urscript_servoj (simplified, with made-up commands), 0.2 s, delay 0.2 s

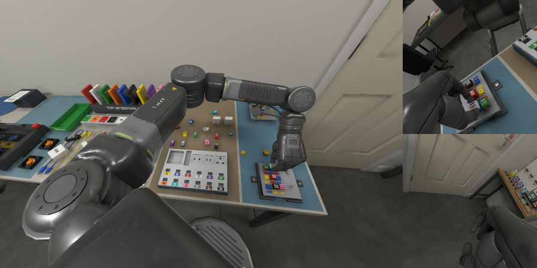R joints 102 107 -90 129 71 -65 37, 360 -457 122, 0 0 -100, 98 -20 0, 10, tips 18 29 107, 18 65 108, 7 43 74, -10 40 66, -21 39 59. L joints 96 17 -96 82 128 -81 -90, 412 -4 57, -1 0 -100, 85 52 -1, 4, tips 15 -33 124, 16 -60 125, 7 -44 67, -10 -41 59, -21 -41 53. Torso joints 220. Base. Head 37 46. Camera 111 46 501, 47 42 -77, 60 -80 -7
right: servoj([1.7888, 1.8619, -1.5646, 2.2442, 1.2344, -1.1423, 0.6504])
right: rq_move(227)
right: set_thumb([0.018, 0.029, 0.107])
right: set_index([0.018, 0.065, 0.108])
right: set_middle([0.007, 0.043, 0.074])
right: set_ring([-0.010, 0.040, 0.066])
right: set_little([-0.021, 0.039, 0.059])
left: servoj([1.6679, 0.3053, -1.6841, 1.4268, 2.2304, -1.4136, -1.5643])
left: rq_move(245)
left: set_thumb([0.015, -0.033, 0.124])
left: set_index([0.016, -0.060, 0.125])
left: set_middle([0.007, -0.044, 0.067])
left: set_ring([-0.010, -0.041, 0.059])
left: set_little([-0.021, -0.041, 0.053])
set_torso([0.220])
set_base([0.000, 0.000, 0.0000])
set_head([0.6503, 0.7987])

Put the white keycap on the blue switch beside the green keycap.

right: set_index([0.017, 0.064, 0.108])
right: set_middle([0.007, 0.044, 0.074])
right: set_ring([-0.010, 0.041, 0.066])
left: servoj([1.6562, 0.2998, -1.6870, 1.4203, 2.2218, -1.4137, -1.5752])
left: rq_move(255)
left: set_thumb([0.016, -0.039, 0.123])
left: set_index([0.017, -0.054, 0.124])
left: set_middle([0.007, -0.044, 0.066])
